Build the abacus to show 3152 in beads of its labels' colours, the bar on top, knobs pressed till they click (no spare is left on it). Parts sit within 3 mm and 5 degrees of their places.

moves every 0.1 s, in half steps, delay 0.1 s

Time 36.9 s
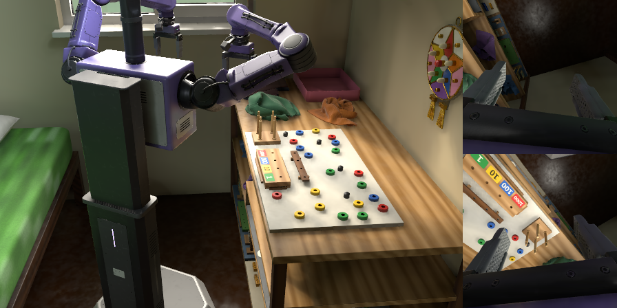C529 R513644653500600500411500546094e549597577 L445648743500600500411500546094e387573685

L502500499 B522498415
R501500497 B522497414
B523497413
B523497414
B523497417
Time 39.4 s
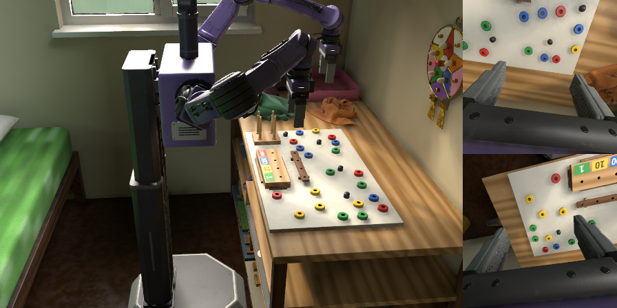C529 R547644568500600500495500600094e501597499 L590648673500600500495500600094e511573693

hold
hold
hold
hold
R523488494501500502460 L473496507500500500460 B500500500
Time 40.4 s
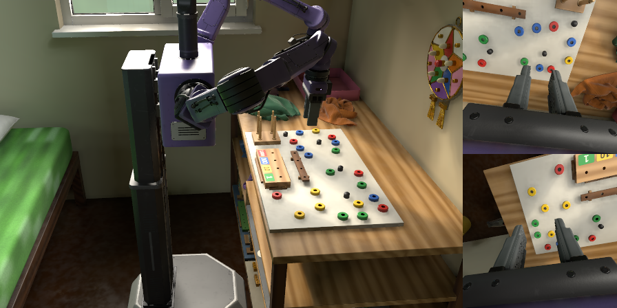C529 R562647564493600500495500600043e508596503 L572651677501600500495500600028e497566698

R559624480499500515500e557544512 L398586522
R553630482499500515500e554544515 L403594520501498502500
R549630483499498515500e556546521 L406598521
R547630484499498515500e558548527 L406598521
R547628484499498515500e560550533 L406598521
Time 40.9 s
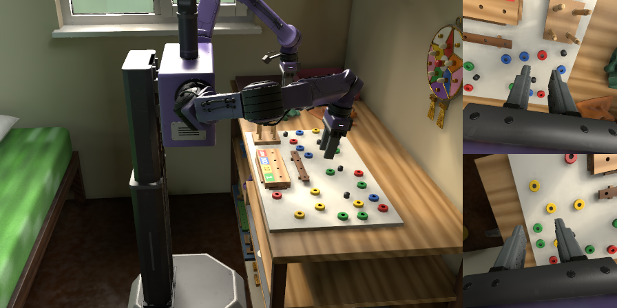C529 R574674560481598499494500600043e521606508 L551671681501600500493500600028e488564702

R549630483499498515500e559554537 L408594521
R549630483498498513500e559558543 L415588518501498502500
R549630483500498513500e556566546 L427576516
R547622484499500511500e550568548 L447556512
R543612483499500509500e546570550 L465538510
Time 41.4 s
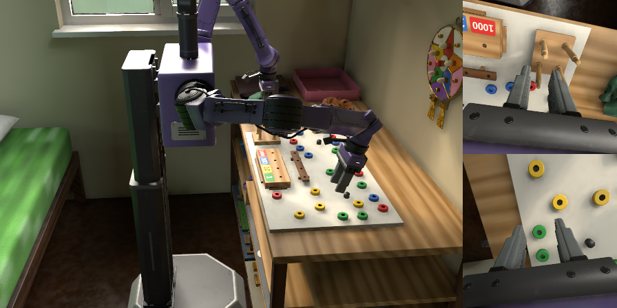C529 R584702556469595498493500600043e534619518 L534689685500600500493500600028e490564701

R534590488498500507500 L483520506
R525566492499498504500 L492508503
R513538495
hold
R502504499
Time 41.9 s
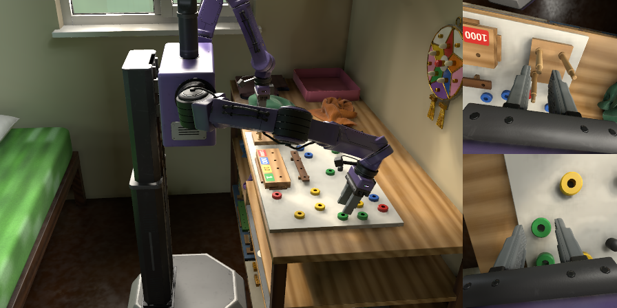C529 R589715555466594497492500600043e539628525 L532692686500600500493500600028e492564700

hold
hold
R500500500 L498528501
L497556499
L497580499
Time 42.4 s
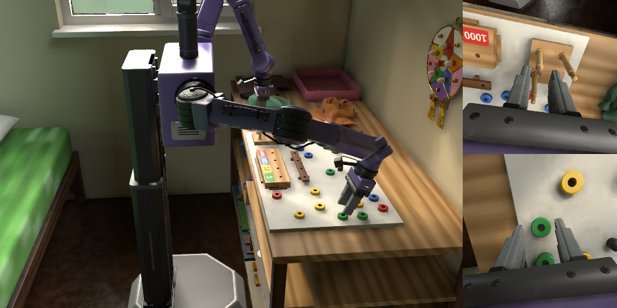C529 R589715555466594497492500600043e539628525 L531696686500600501493499600028e497566698

L500584500
L500572500
L498554501
L498528501
L498512501
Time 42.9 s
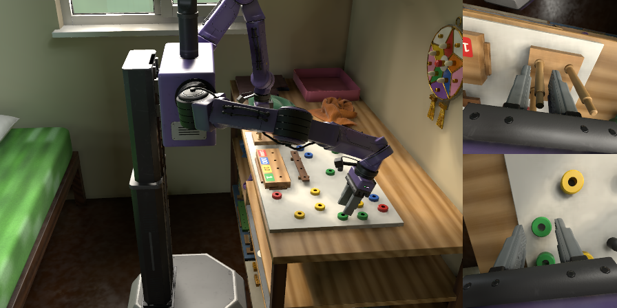C529 R589715555466594497492500600043e539628524 L531710686500600501493499600028e513573691

hold
L500500500499500498472
hold
hold
hold
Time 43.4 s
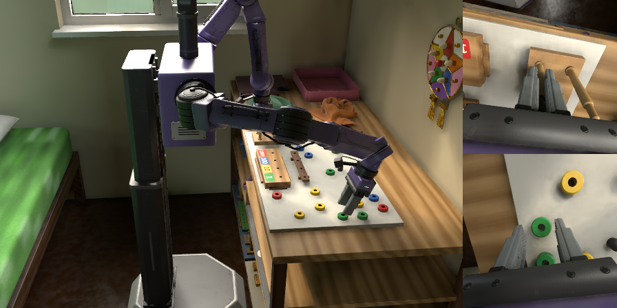C529 R589715555466594497492500600043e539628525 L531710686501600500493500600011e513574691

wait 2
Le497502516
hold
Le493504536
Le493506542
Le493510553
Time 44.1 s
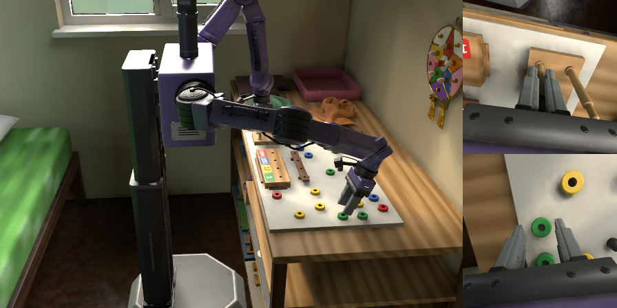C529 R589715555466594497492500600043e539628524 L531710686500600500493500600011e512574696

Le491512556
Le488516565
Le485524579
Le482532589
L501484502e467522583
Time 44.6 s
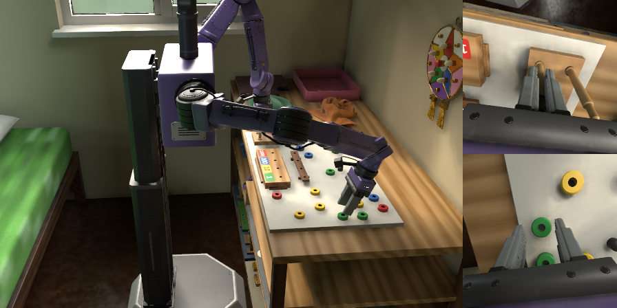C529 R589715555466594497492500600043e539628524 L531710686500600500493500600011e509578711

L501458502e445502563
L504444482e449484530
L507444453
L514462417
L522480391
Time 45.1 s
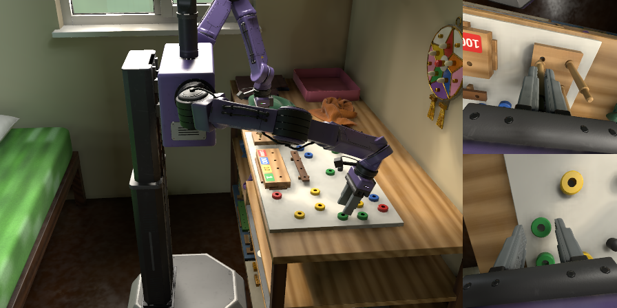C529 R589715555466594497492500600043e539628524 L532702681501600500493500600011e503576715

L526496373e568502414
L528502364e570510409
L524504361e565516406
L525506363496500501500
L524506361
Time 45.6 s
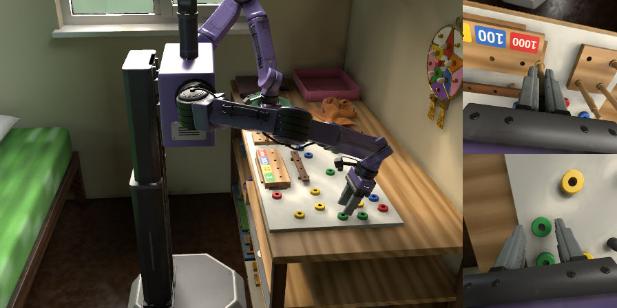C529 R589715555466594497492500600043e539628525 L538700654500600501493499600011e517578695

L524506361
L524506361e536532407
L525506363e533538411
L523506370e530542420
L521506383e527544432
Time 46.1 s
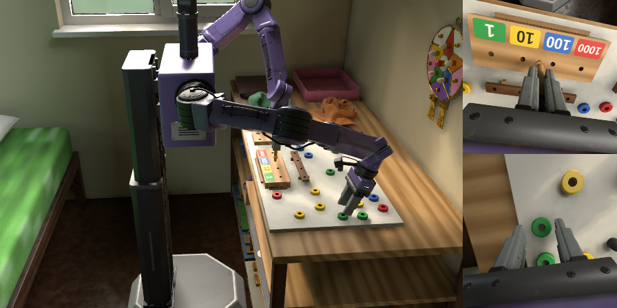C529 R589715555466594497492500600043e539628524 L543702624499600501493499600011e525585675

L517504408e521538449
L512502435e513528464
L506502462
hold
hold
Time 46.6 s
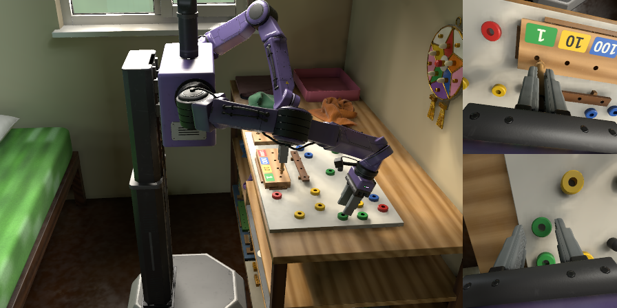C529 R589715555466594497492500600043e539628524 L546702608499600500493500600011e528590667

hold
R500504500 L500500500
R500520500 L497502499
R501538502 L495506497
R501542502 L495510497
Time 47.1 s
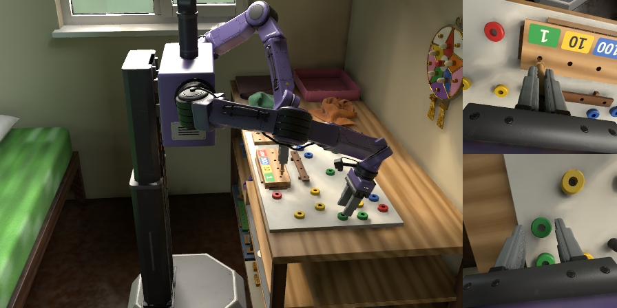C529 R589718555466594497492500600043e539629525 L545703608500600500493500600011e528591666

R501534502 L497514499
R500520500 L498516501
L498520501
L498520501
R500500500500500500460 L500526500
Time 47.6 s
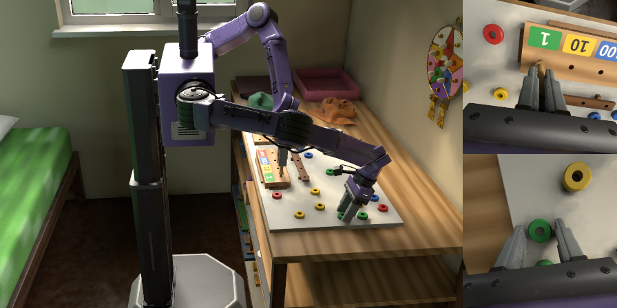C529 R589723555466594497492500600043e540632527 L545706608500600500493500600011e528592665

R502502499500500500460 L502522499
R502500499500500500460 L502510499
R500500500500500500490
R500500500500500500490
R500500500500500500490
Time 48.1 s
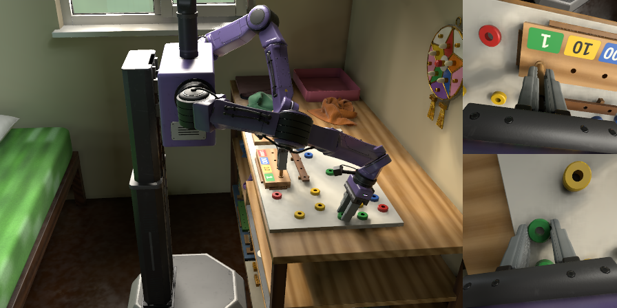C529 R589723555466594497492500600032e540632527 L545709607500600500493500600011e529593663

hold
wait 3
L500502500500500500524
hold
hold
hold
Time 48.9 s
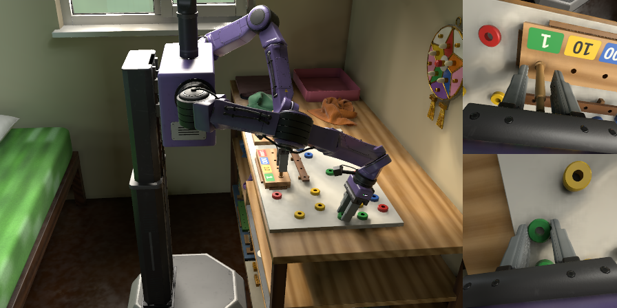C529 R589723555466594497492500600032e540632527 L545709607500600500493500600035e529593663

R496486506 L499486503
R489462512 L499460503
R476434529e488460479 L501424502e484464533
R456416551e483448474 L501394502e476452546
R442408571 L498378511500500500493e469446559
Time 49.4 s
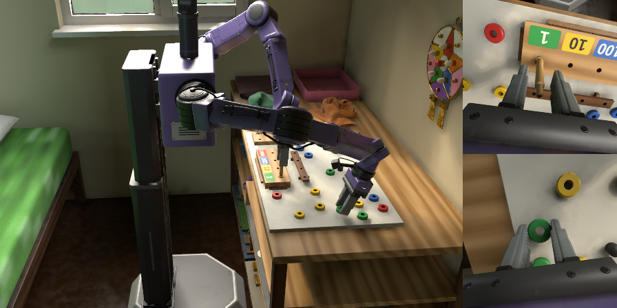C529 R586714559467594497492500600032e538626523 L545698608500600500493500600035e526588668

R432406580 L500374530
R429410583 L500388557
R426416586 L502412588
R423426592e493450511 L500440612e460470611
R419438597e498458518 L501462628e460482617
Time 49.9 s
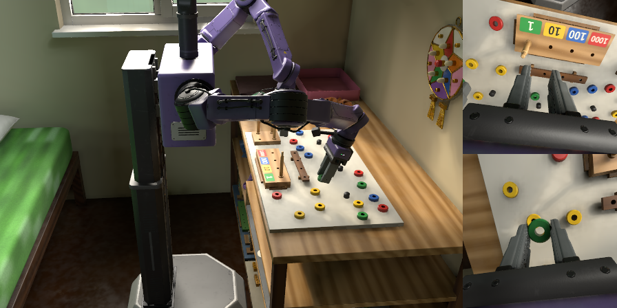C529 R571695577467594497492500600032e535612522 L545676621500600499493501600028e517577687

R415454603e503466527 L501476635e458494620
R411470606e511470539 L502484637e453500615
R413486604e515478545 L501486635e446508614
R417494598e517482549 L501486635e440514609
R429498583e516488547 L501486635e433522607
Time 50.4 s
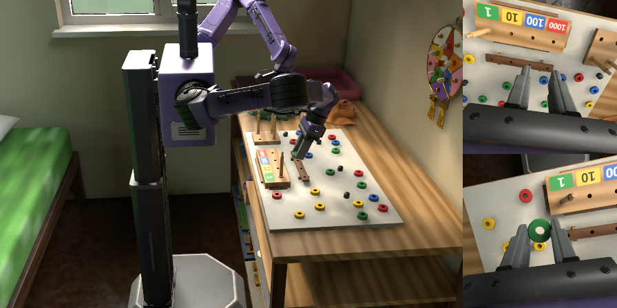C529 R552689599466594497492501600032e537606530 L546671649500600499493501600028e506577713

R445500563 L501484635e427530603
R467500541 L501492635e428540598
R484500520 L503504634e430550591
R496500506 L503534620e448556577
L501570597e473558558
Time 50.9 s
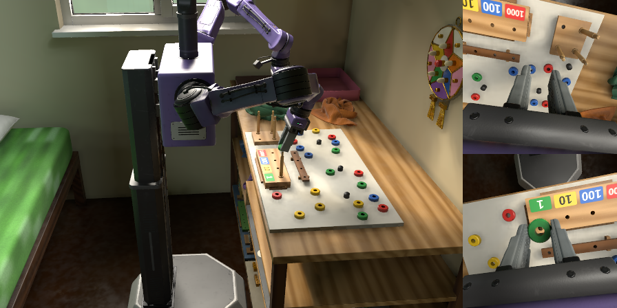C529 R545688608466594497492500600032e539605536 L546671678500600499493501600028e491586734

L499594566e501550535
L500602538e525540517
L499588515e532528506
L499566504
L498540501
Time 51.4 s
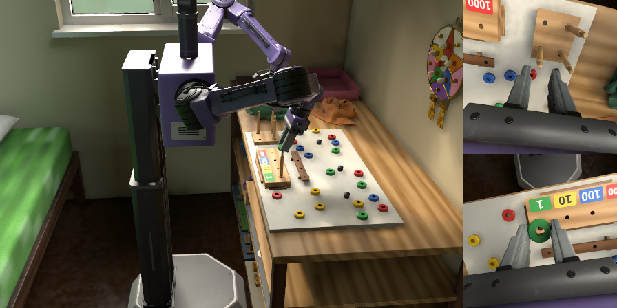C529 R545689607466594497492500600032e539605535 L546690687499600499493500600028e494595739

hold
hold
hold
R498508501 L500528500
R498520501 L500556500
